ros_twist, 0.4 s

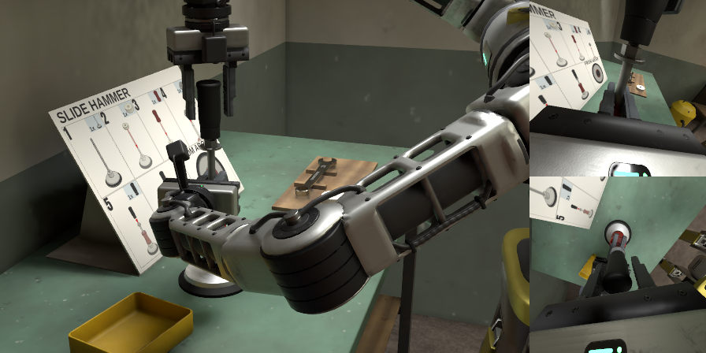R 496 -2 286, 1 0 -100, -84 -55 0, 47. L 499 -22 168, 7 -100 -3, -100 -7 0, 12. Base. Camera 176 963 546, 22 -91 -34, -97 -24 -1

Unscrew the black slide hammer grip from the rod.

right_twist: {linear: {x: 0.000, y: -0.001, z: 0.000}, angular: {x: 0.01, y: 0.01, z: -0.01}}
right_gripper: {position: 0.025}
left_twist: {linear: {x: 0.000, y: 0.000, z: 0.000}, angular: {x: 0.00, y: 0.00, z: 0.00}}
left_gripper: {position: 0.000}
cmd_vel: {linear: {x: 0.000, y: 0.000}, angular: {z: 0.000}}
